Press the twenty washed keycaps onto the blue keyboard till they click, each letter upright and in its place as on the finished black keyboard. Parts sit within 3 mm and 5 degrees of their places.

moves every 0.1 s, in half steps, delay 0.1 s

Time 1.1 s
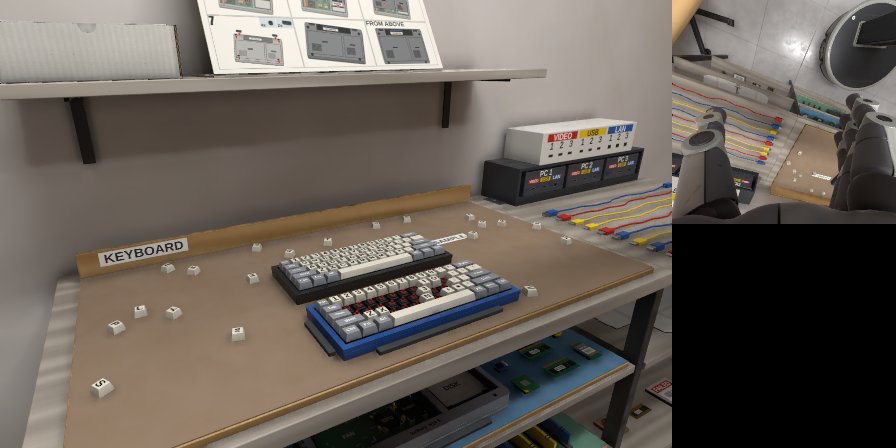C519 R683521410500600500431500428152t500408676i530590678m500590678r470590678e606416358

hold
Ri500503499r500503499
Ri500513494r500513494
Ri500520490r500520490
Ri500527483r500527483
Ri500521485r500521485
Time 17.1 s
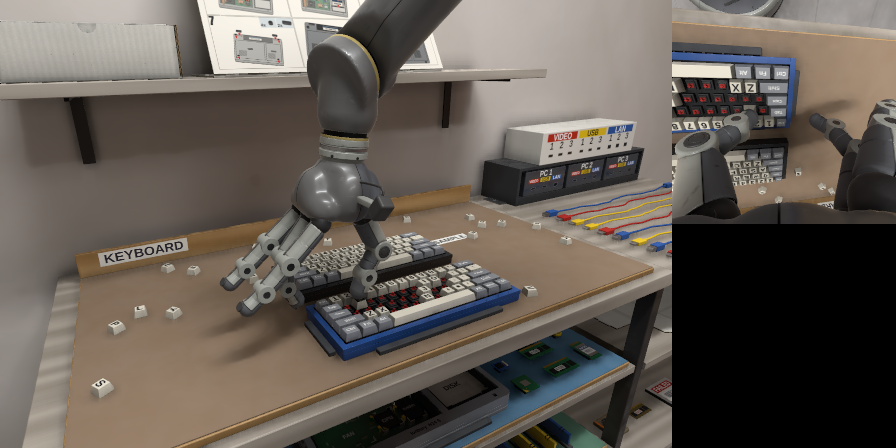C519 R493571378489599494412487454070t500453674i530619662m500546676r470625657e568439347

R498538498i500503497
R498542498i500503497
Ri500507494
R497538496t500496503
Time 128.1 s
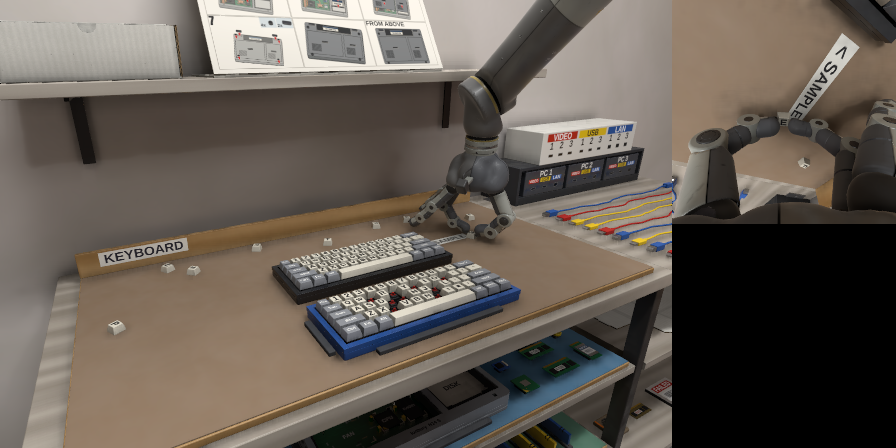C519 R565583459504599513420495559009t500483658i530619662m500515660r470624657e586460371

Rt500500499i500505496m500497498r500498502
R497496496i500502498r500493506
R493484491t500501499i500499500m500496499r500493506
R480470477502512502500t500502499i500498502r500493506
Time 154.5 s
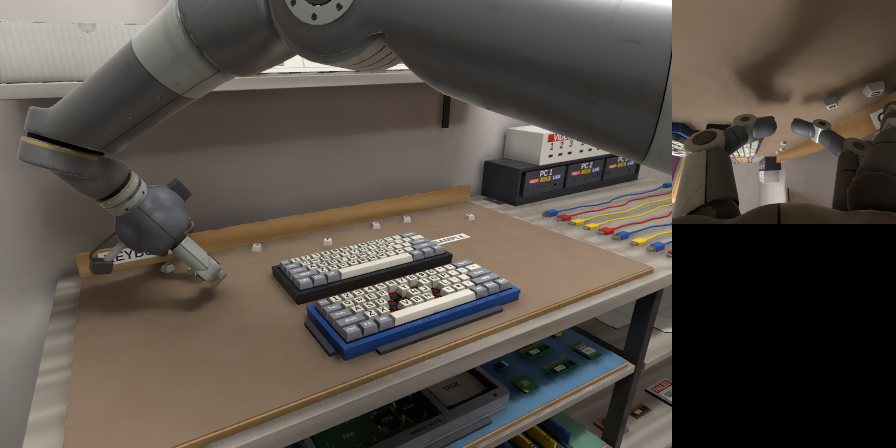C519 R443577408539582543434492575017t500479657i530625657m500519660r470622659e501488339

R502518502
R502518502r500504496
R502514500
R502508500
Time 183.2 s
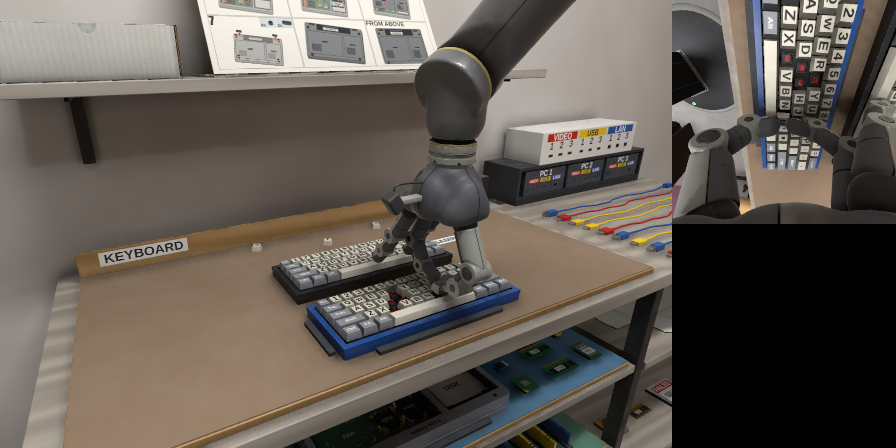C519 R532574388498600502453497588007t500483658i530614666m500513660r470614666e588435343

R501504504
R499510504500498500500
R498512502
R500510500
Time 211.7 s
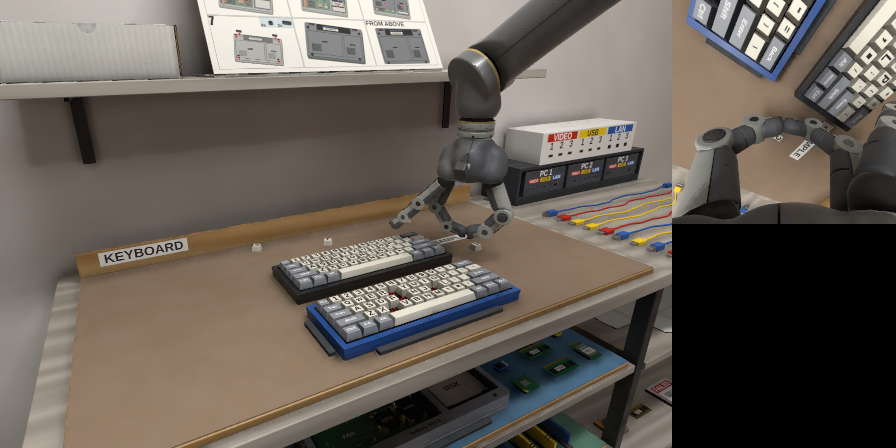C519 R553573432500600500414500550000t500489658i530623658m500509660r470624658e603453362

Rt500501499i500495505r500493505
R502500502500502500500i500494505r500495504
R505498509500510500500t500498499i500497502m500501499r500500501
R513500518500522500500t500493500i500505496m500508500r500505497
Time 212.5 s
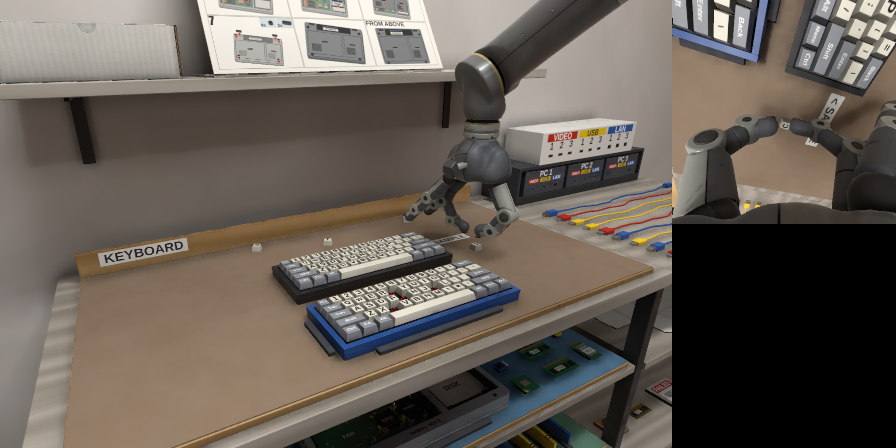C519 R559575440500600500437500578015t500480658i530624657m500518660r470622659e602455365

R516514524500530500500
R511512517502516500500i500501499e505514509
R505506505502508500500r500504496
hold
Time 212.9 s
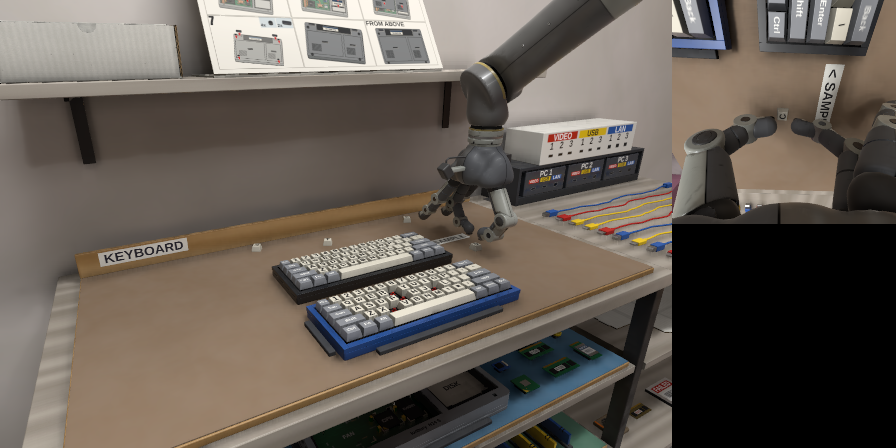C519 R562578444500600500455500589017t500479658i530623658m500519660r470622659e602459368

hold
R500500500
R500502500
R500510500500502500500
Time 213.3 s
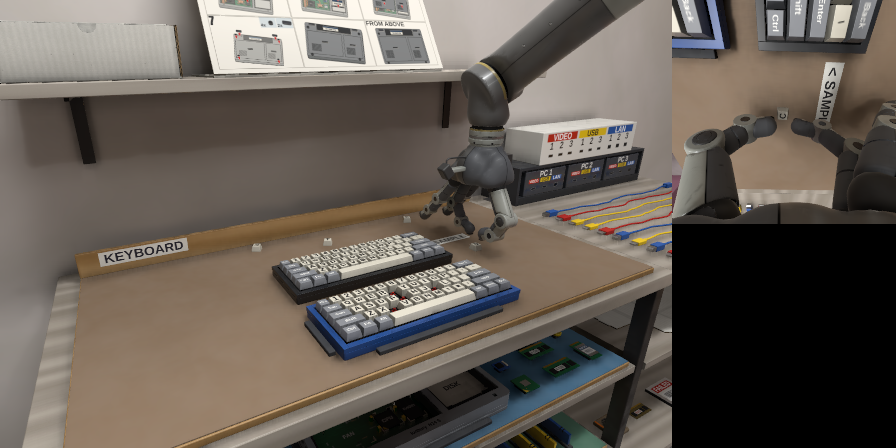C519 R562578444500600500455500589017t500479658i530623658m500519660r470622659e602459368

R500516500500504500500
R500518502
R500516500t500505500m500495500r500503497
R500512500
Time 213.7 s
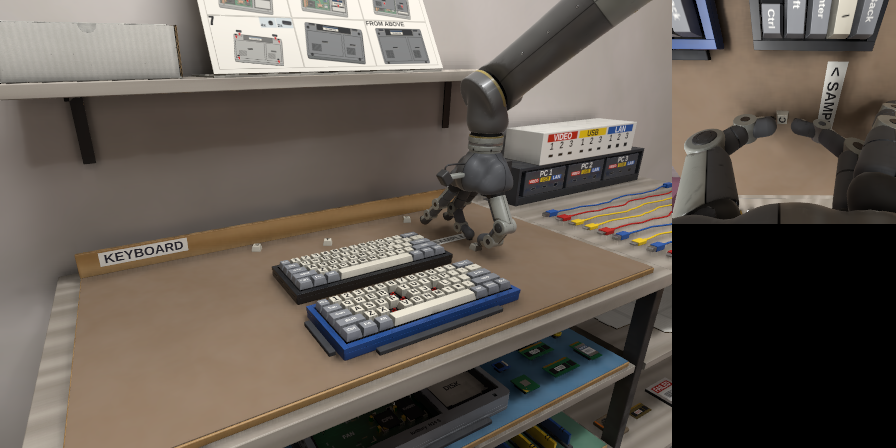C519 R562582444500600500457500590015t500479658i530623658m500518660r470622659e601461370

R500506500t500505500m500495500
R500502500t500504500m500495500r500503497
Rt500503500m500495500
Rt500500499i500501499m500498498r500503497
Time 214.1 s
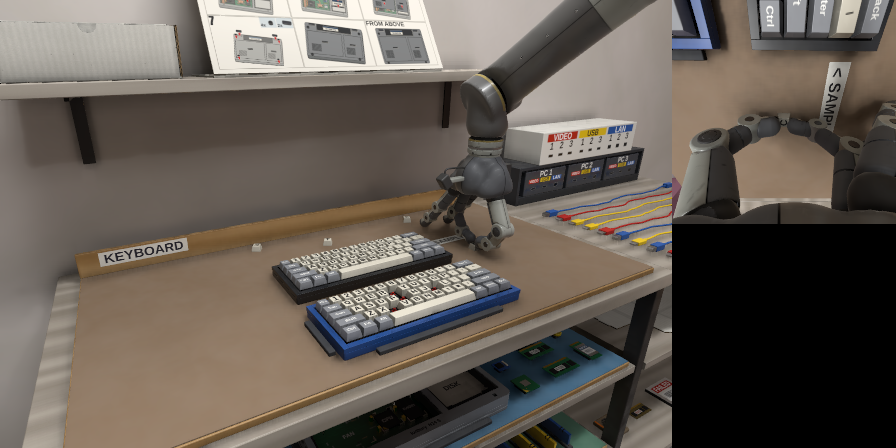C519 R562582444500600500457500590007t500483658i530623658m500514661r470621660e601461370

R500498498i500498502m500497497r500500499
R497484494i500496503r500499501
R490466485500492500500t500502499i500496503m500497499r500499501
R477454467500468500500i500497502r500499500
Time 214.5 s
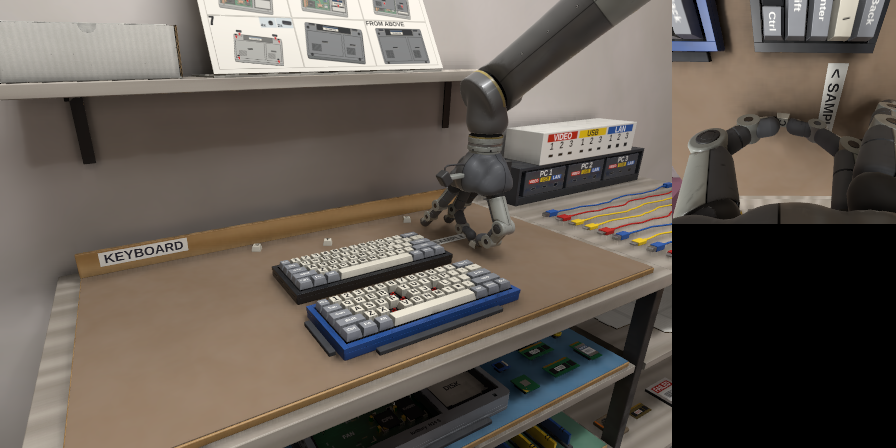C519 R561579443500600500454500589008t500482658i530617664m500513659r470618663e601459368

R464454453500446500500
R461464447498432500500e506472473
R461478447498424500500i500504497r500495504e511482480
R462486449500422500500e507486483
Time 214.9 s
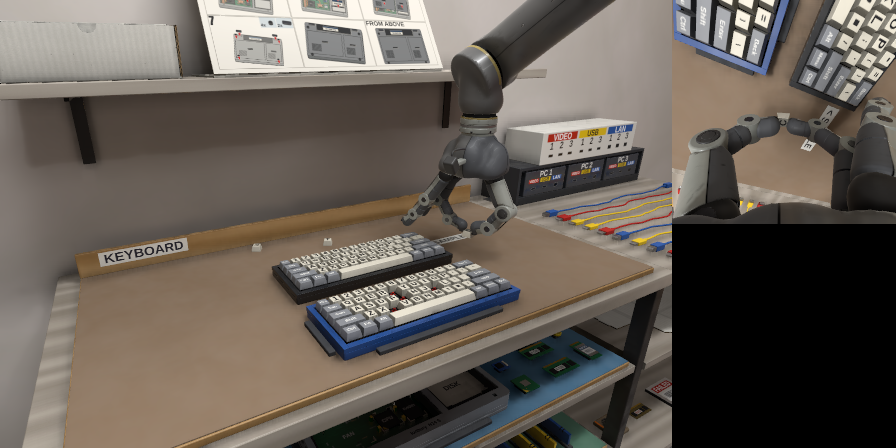C519 R553571432500600500417500556007t500483658i530612667m500513660r470616664e602452361

R462488449500424500500e506488485
R464490449498424500500e504490489
R464494451498424500500r500500499e505494491
R464496451500424500500e505496493
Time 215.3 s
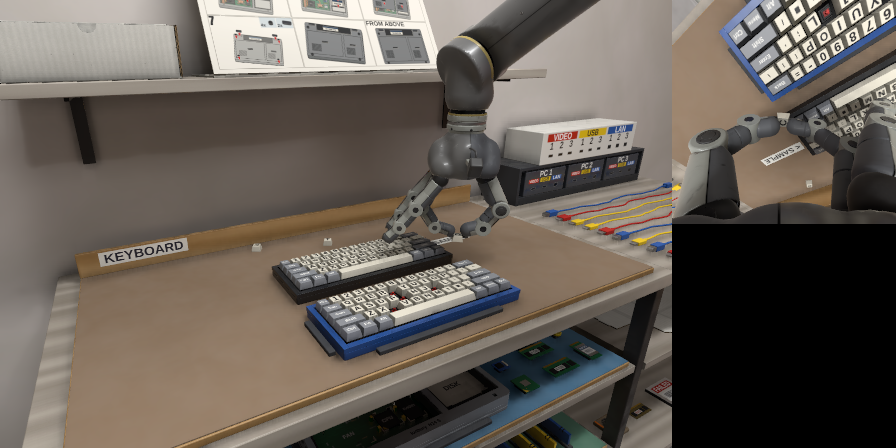C519 R545569420500600500400500499007t500483658i530615666m500513660r470611668e603449358

R464498451500424500500r500499500e503496495
R464498451500424500500e502498498
R464500451498424500500e502502500
R464500451498424500500e502504502
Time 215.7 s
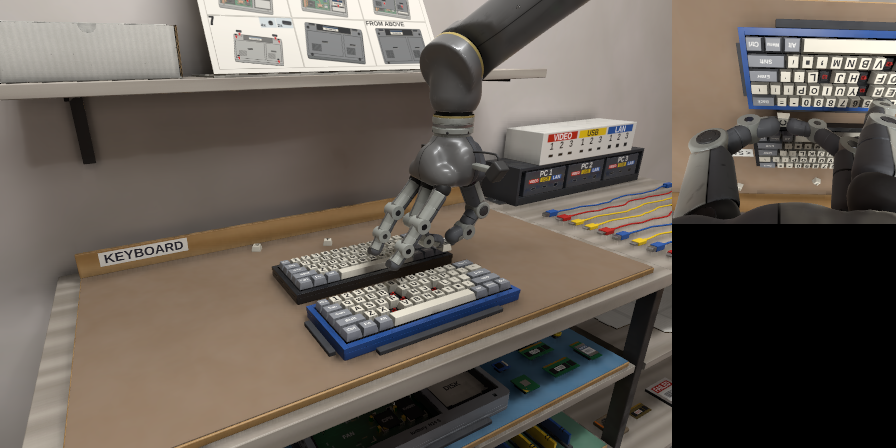C519 R537568409500600500418500442007t500483658i530615665m500513660r470610667e604449357

R464502451500424500500e501504504
R464504451500424500500e499504506
R464504451498424500500e497506509
R464504451500424500500e498508510
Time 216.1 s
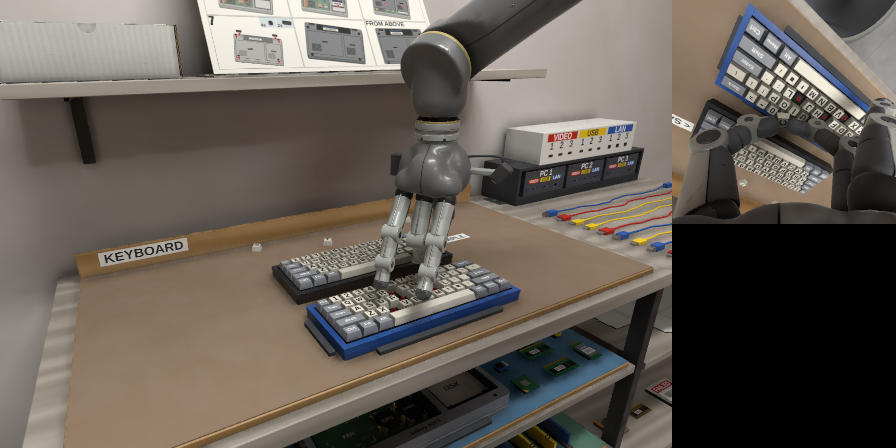C519 R530569399500600500458500409007t500483658i530615665m500513660r470610668e604449358

R464506449500424500500
R461508447498426500500
R462510449498430500500
R466512453500438500500
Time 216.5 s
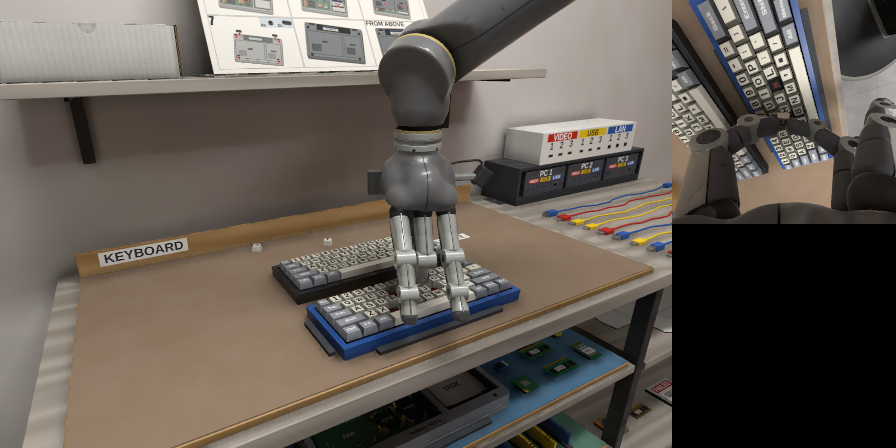C519 R521570388500600500516500401007t500483658i530615665m500513660r470610668e602451360

R470512460500450502500
R477512471500470500500e490514516
R487512482500488500500e494512511
R495508491e497504505
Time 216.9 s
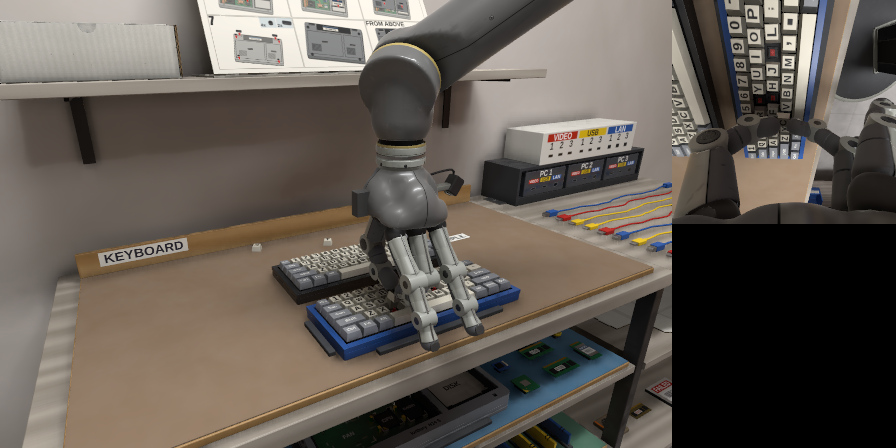C519 R515574380500600500547500412007t500483658i530615665m500513660r470610668e598453364

hold
R500500500500500500500
hold
hold
R502506500500498500500
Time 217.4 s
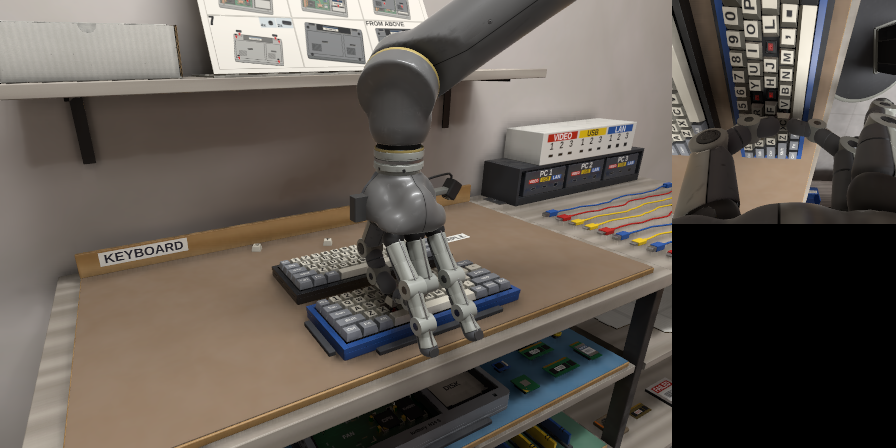C519 R515574379500600500547500412007t500483658i530615665m500513660r470610668e598453364

R502512500
R502512500
R500508500
R500504500
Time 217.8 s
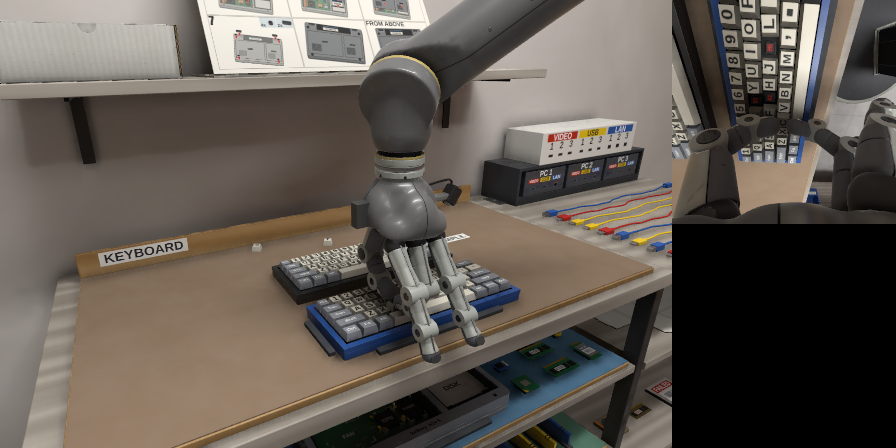C519 R515576379500600500548500412007t500483658i530615665m500513660r470610668e598454365

R500502500i500501499m500498499
R500502500t500501500m500499500
Rt500499500i500501500m500501500
Rt500497500m500503500
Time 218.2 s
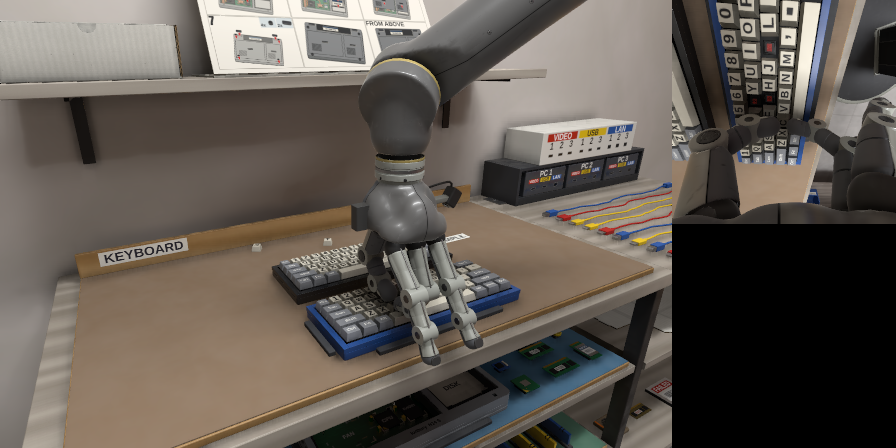C519 R515577379500600500548500412007t500483658i530613667m500514660r470610668e598454365

hold
Rt500498500i500505496m500503500r500506496
R500498500t500496500i500507494m500505500r500510493
R500494500t500487501i500508494m500513500r500511492
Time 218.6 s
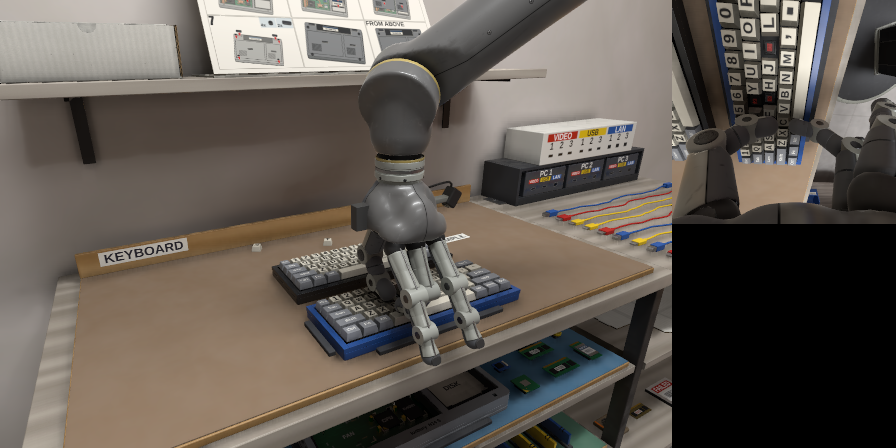C519 R515577379500600500548500412015t500480658i530618663m500518660r470615664e598454365

R500492500t500486500i500506495m500514500r500508494
R500490498r500505496
R500490498i500502498
Rr500501499
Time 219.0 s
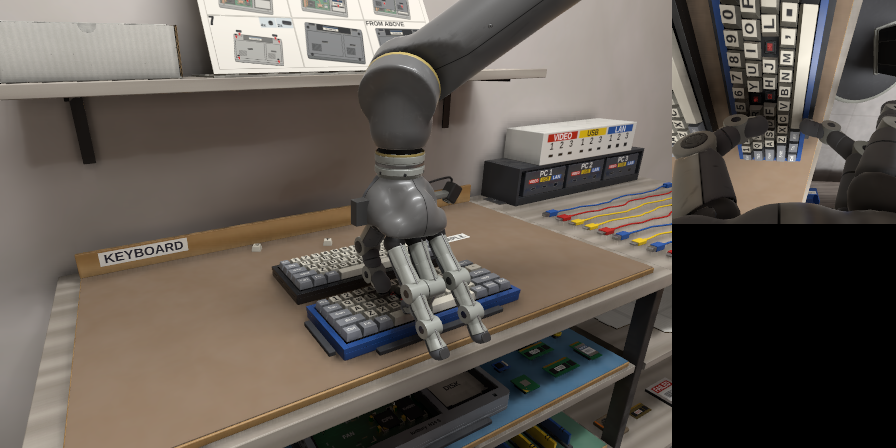C519 R515575379500600500548500412041t500467658i530624658m500531660r470624657e598453364

Rt500499500
hold
hold
R508490487494500499500t500497502m500505503r500502498
R516480473489500496500t500493509m500513515
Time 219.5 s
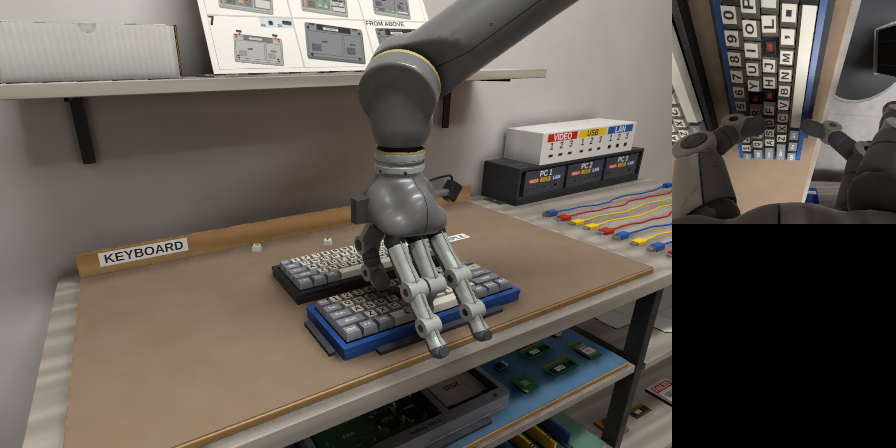C519 R516574378501600498548498412044t500465658i530624657m500532661r470623659e599453363

R519476465487500494500t500487516m500510514
R516480463487500492500m500507510
R513488470489500494500m500503504r500503497
R511494480491500495500t500495504
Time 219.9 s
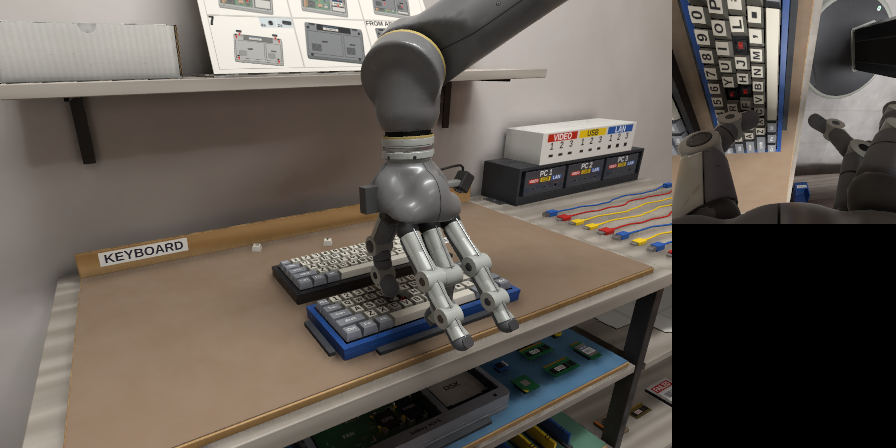C519 R520569370505599490547488413070t500452675i530624657m500545676r470623659e601452361

R506498489t500499500
Rt500502499
R500506500
R500512502
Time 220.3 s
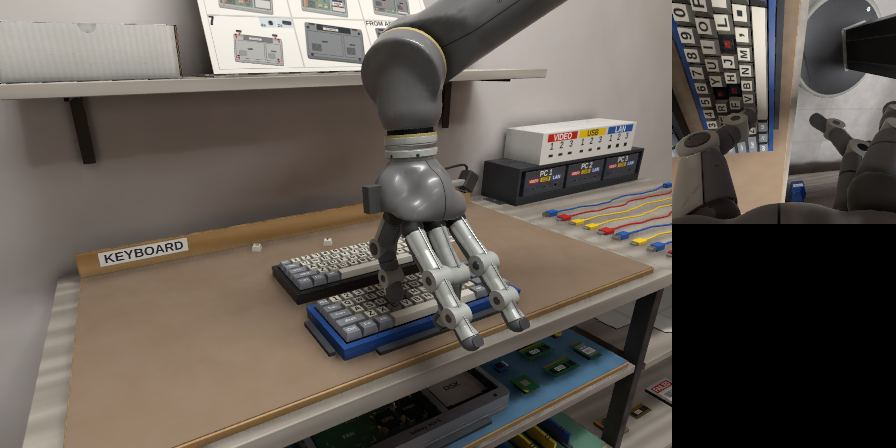C519 R521569369506599488547486413072t500451675i530624657m500546677r470622659e601452361

R500522500
R502530498
R501536496t500499500
R503540495e492526528
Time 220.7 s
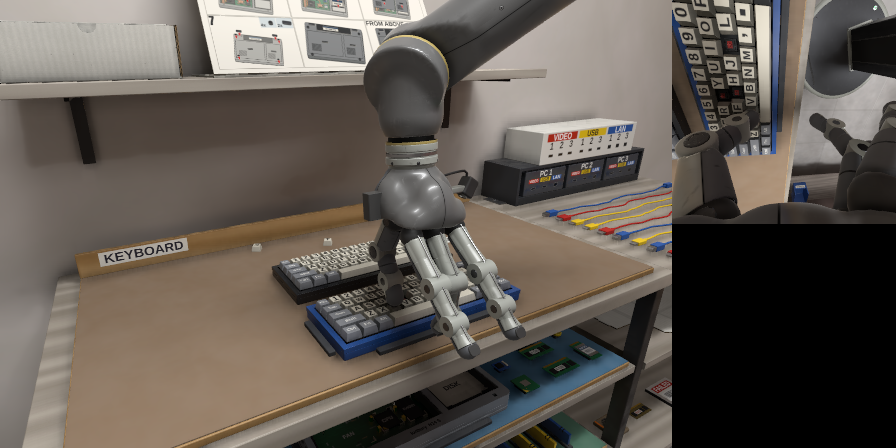C519 R520572370504600491547490412068t500455673i530624657m500546677r470622659e600452362

R503538493491500495500t500496502e492530530
R505536491
Rt500493504
Rt500492505
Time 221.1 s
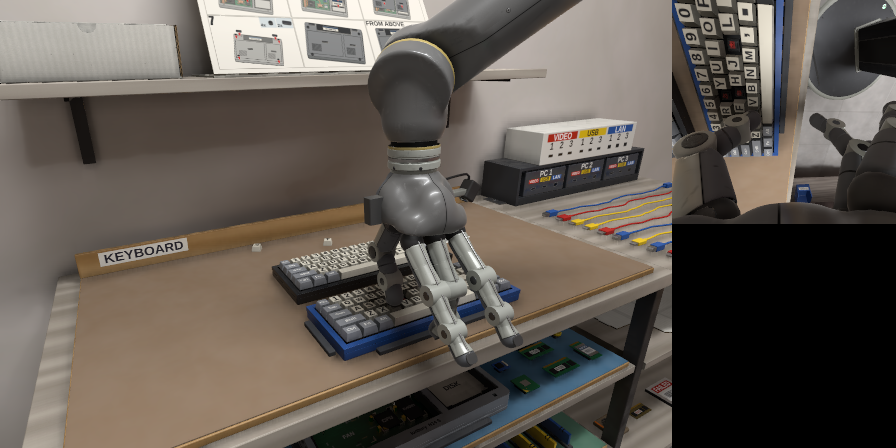C519 R520572370503600494547493412066t500456671i530624657m500546677r470622659e601452361

R505528493t500491505
R505500493
R503472493t500498499m500496494r500502498
R500468498t500508490m500488483
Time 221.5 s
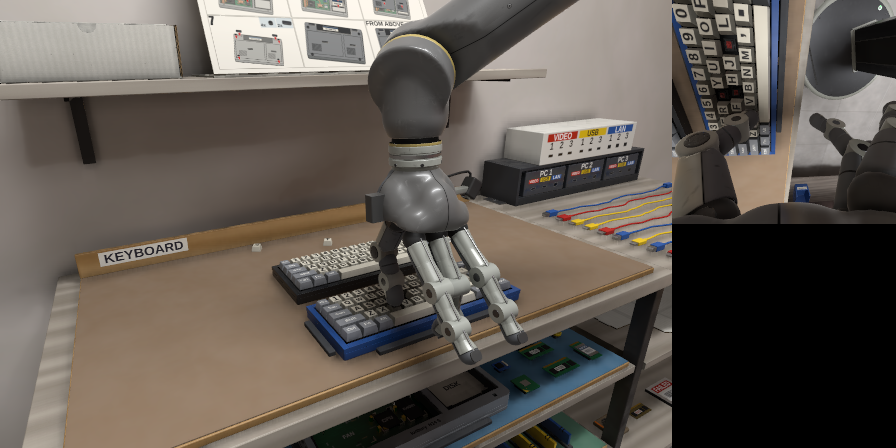C519 R521569369505599491547489412070t500451675i530624657m500544675r470622659e601451360

R498478502t500513483m500488484
R494492515498504498500t500512486m500490490
R489496530502514500500t500508492m500490498
R478496556510534500500m500490500
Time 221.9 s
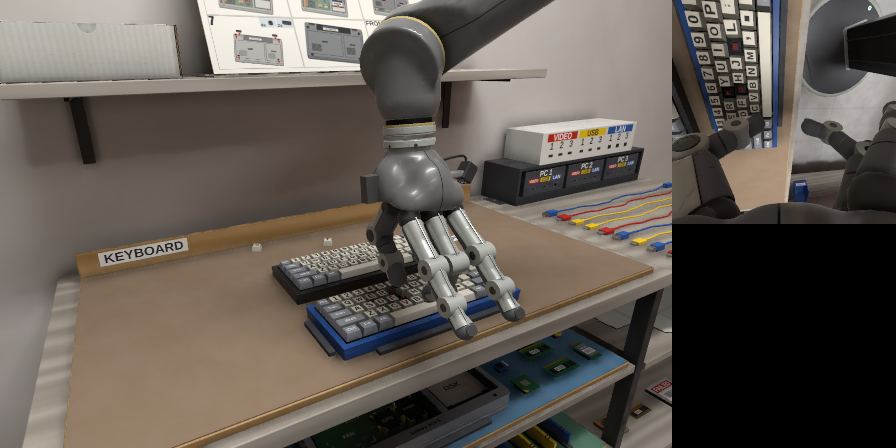C519 R520566371506599489545487411043t500465660i530624657m500531660r470621660e601451360

R470496580516552501500t500503500m500495500e475498506
R464500591521564505500t500504501m500496500e473500506
R464502595524572508500t500505501
R464502595522574513500t500503500m500499499
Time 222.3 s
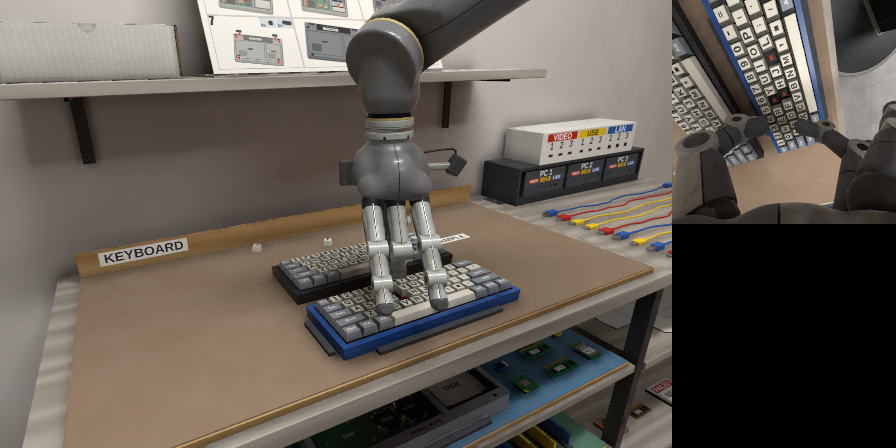C519 R513566389501600500504500400030t500470658i530624657m500523660r470621660e596451362

R464504593521574515500t500503500i500495504m500498499r500500499
R464506593519572519500t500501500i500501500m500499500r500503497e473506510
R464506593520572521500i500499501m500497499r500503498e474510514
R466510594518572524500t500503500i500503498m500500501r500506495e472512515
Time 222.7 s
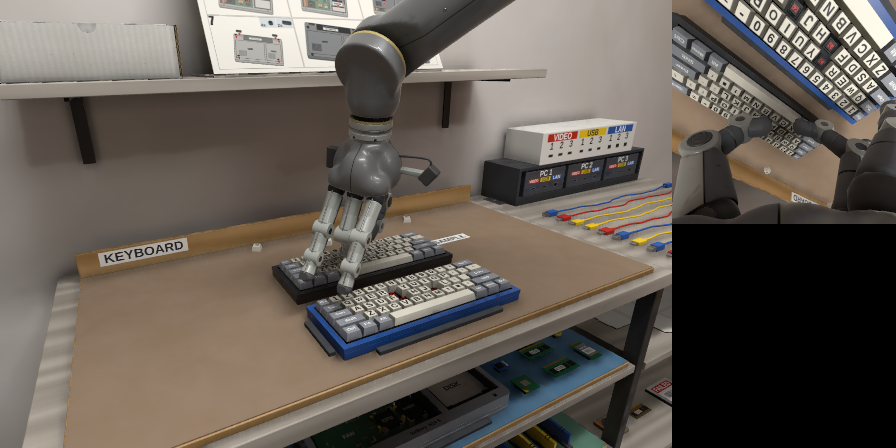C519 R503567413493598518442510419025t500473658i530623658m500521660r470620661e587452364

R464514595516570528500t500502500i500501500m500498500r500504496e470516517
R462518595515570530500t500502499i500495504m500498499r500499501e469522521
R462522595515566532500t500502500i500499500m500501500r500501499e465526524
R467528584513554528500i500503497e468532525
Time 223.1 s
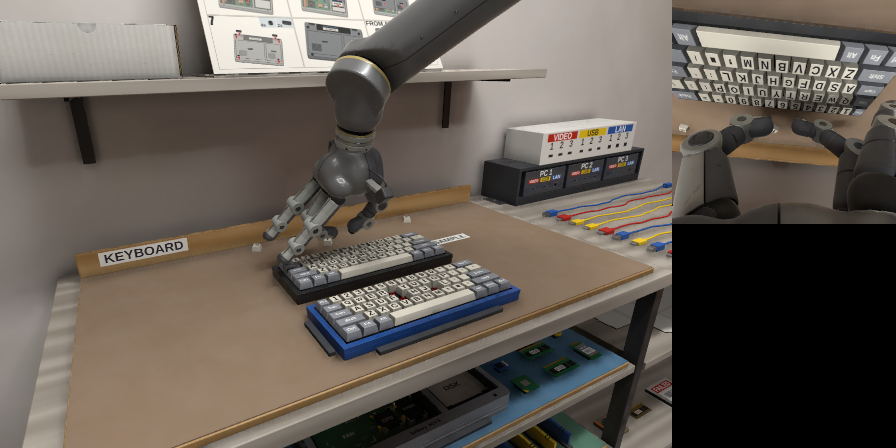C519 R496571432487594531410502456021t500475658i530620661m500519659r470623658e581456368

R472532567508540523500i500503497
R482532543506522513500i500503497r500502498
R493526519505506505500i500503497r500503497
R499514504i500503497
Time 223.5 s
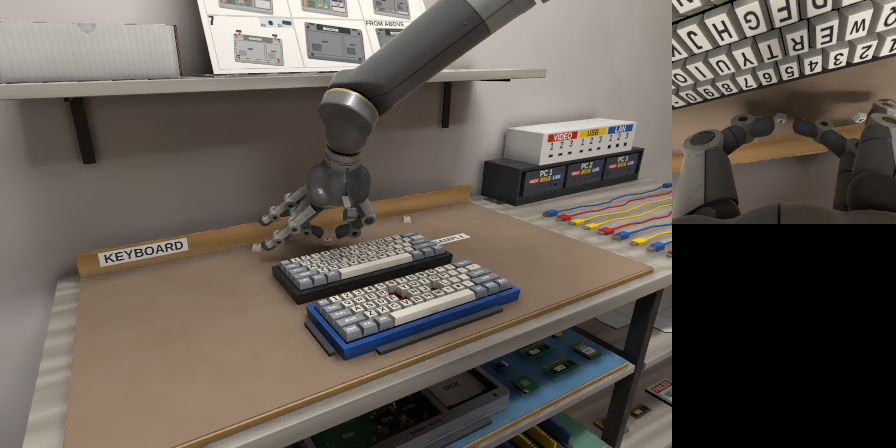C519 R491578445484590540402491480022t500476658i530617664m500521660r470622659e574464374

hold
hold
R499502506i500506495
R498506514
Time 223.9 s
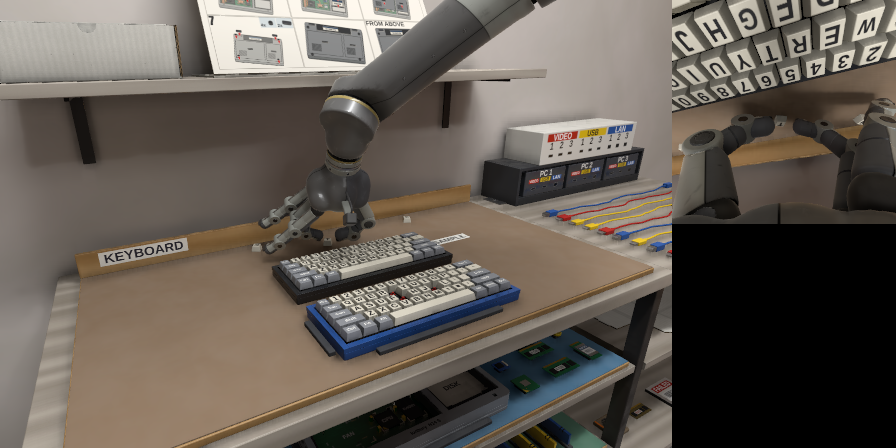C519 R491579446483590540403491480022t500476658i530616665m500521660r470622659e574464374

R495512521
R496514525i500505496
R497512523i500505496
R497508519t500504500i500506495m500496500r500503498
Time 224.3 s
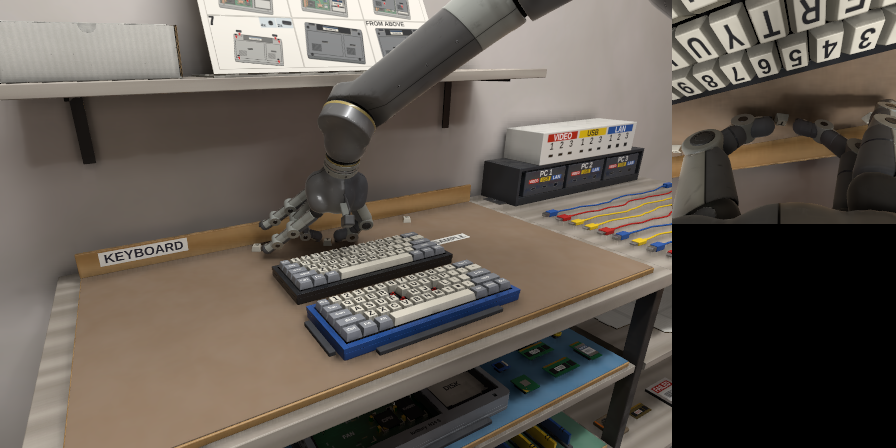C519 R490582451483590540402491480022t500476658i530621660m500521660r470622659e573468377

R498506510t500505500m500495500
R499502506t500505500
R498500502t500504500m500495500
Rt500503500m500495500
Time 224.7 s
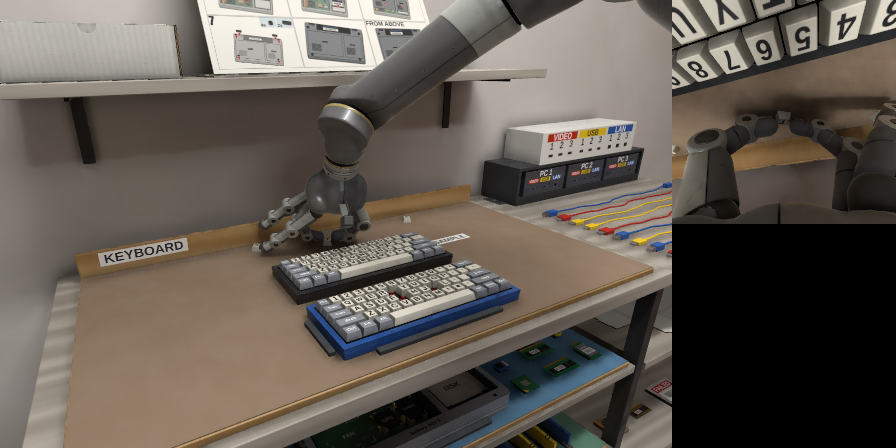C519 R489582452483590540403491480012t500481658i530624658m500516660r470624657e572470378

Rt500503500
Rt500500499i500501499m500499499
Rt500501498i500498501m500498498r500495504
Ri500496503r500493506
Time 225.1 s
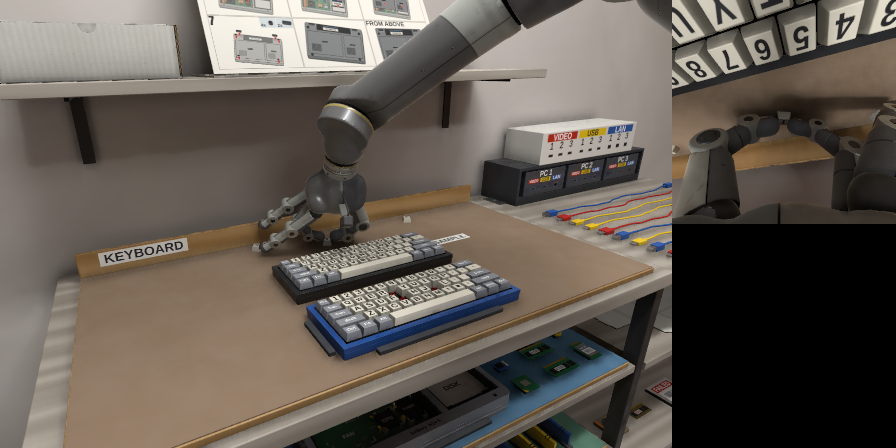C519 R489582452483590540403491480009t500482658i530622659m500514660r470623658e572470378

Rt500502499i500496503m500497499r500493506
R502498498r500494505
R506488489i500502499r500493505
R512476474500500502500
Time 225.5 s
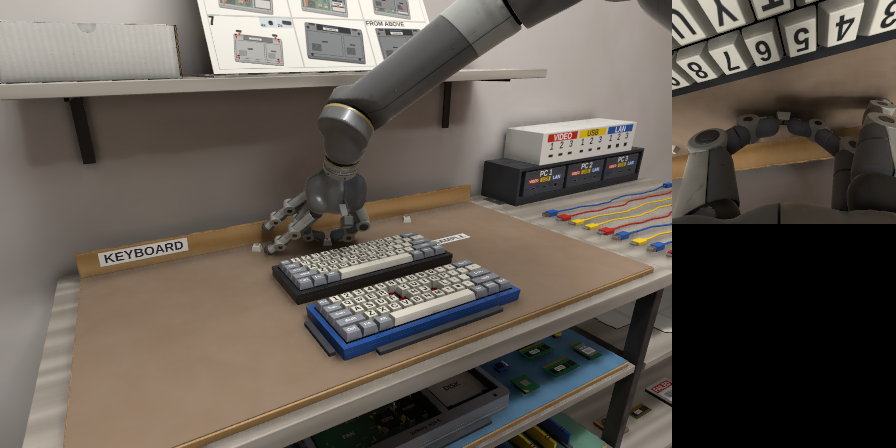C519 R490582452483590540403491480009t500482658i530614666m500514660r470616664e572470378

R524464446505500505500r500496503e535444464
R540456417507498507500
R549456397508498511500i500499500
R551464385506498513500e539410411
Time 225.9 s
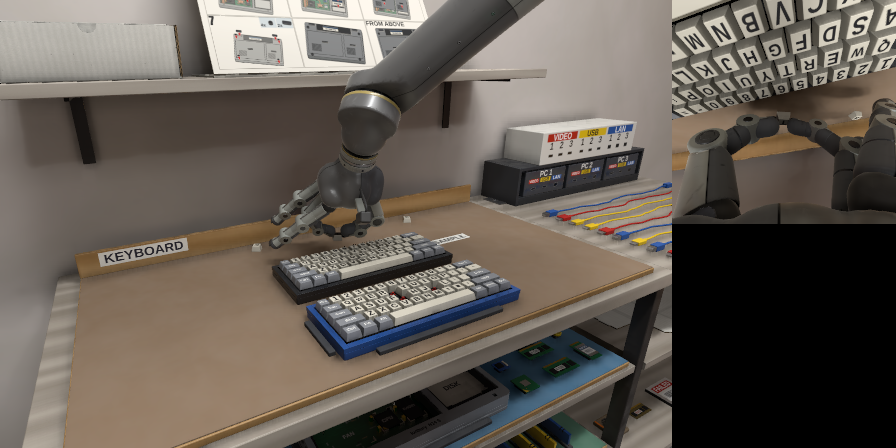C519 R496573438478587544403487478009t500482658i530617664m500514660r470611667e579458370

R552474379504494510500i500497502r500499500e534420408
R554480376501488504500i500495503e528430405
R552490377496480499500
R550498381493472491500
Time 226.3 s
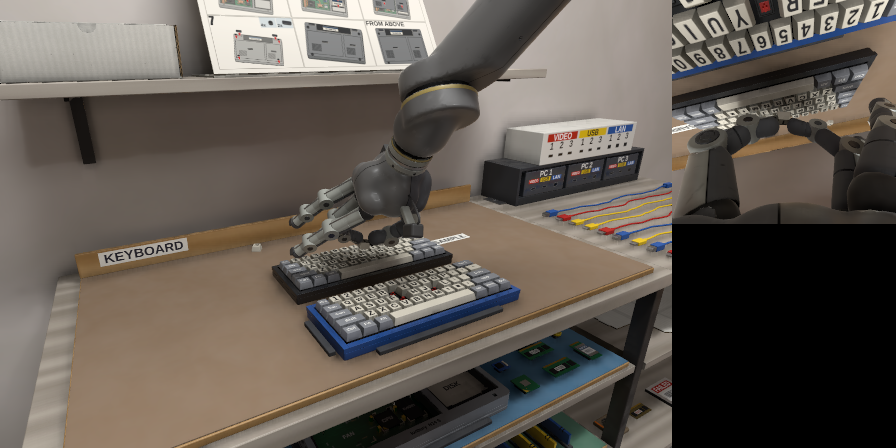C519 R508567411470584544406482471009t500482658i530612667m500514660r470610668e586439348

R543512400492466487500
R529526425492468487500
R512532462493480491500
R501530492495490495500
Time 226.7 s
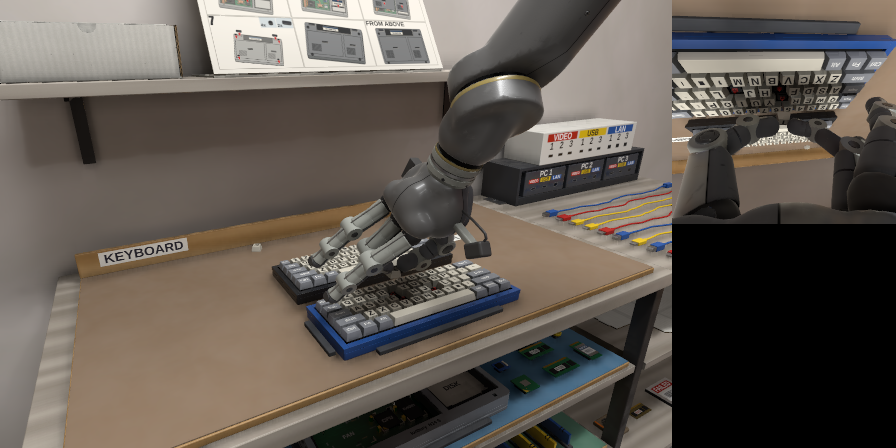C519 R516571390469589533414488451009t500482658i530610668m500514660r470610668e589432335

R496518503
hold
hold
R498504500500498500500
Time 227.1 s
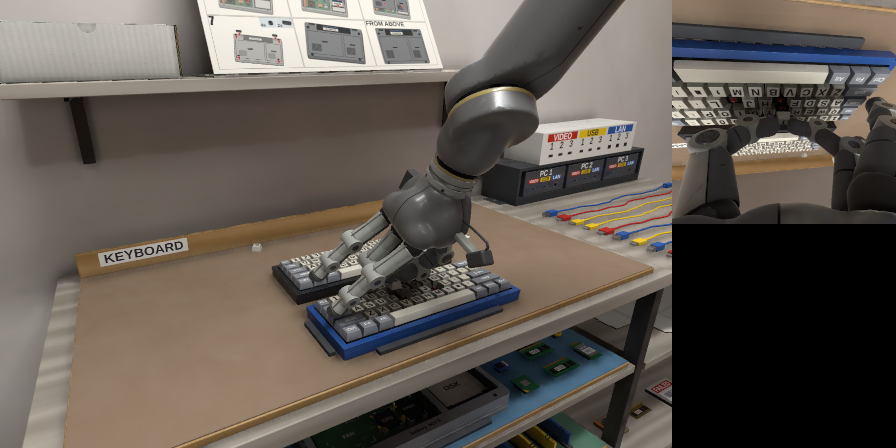C519 R516574391469590531415488449009t500482658i530610668m500514660r470610668e589433338

R498508498
R500508498500498500500
R500506498
R500504500
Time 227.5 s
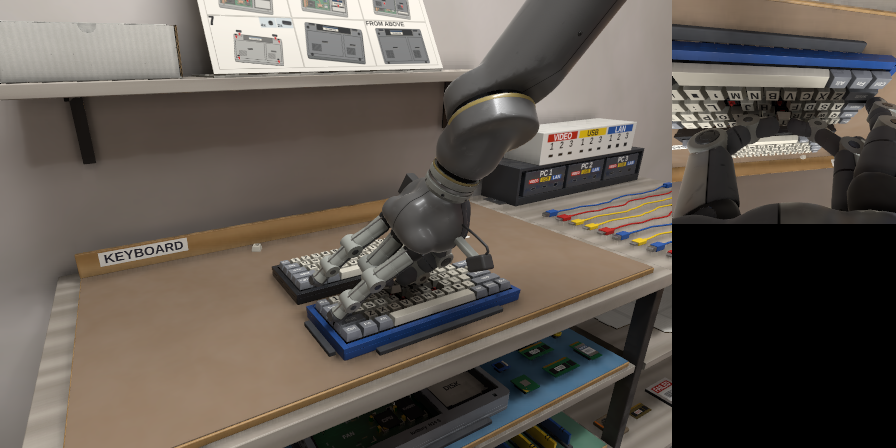C519 R516575390468590531415488448009t500482658i530610668m500514660r470610668e589434339

R500504500t500501500
Rm500499500
Rt500499500m500501500
Rt500498500m500502500
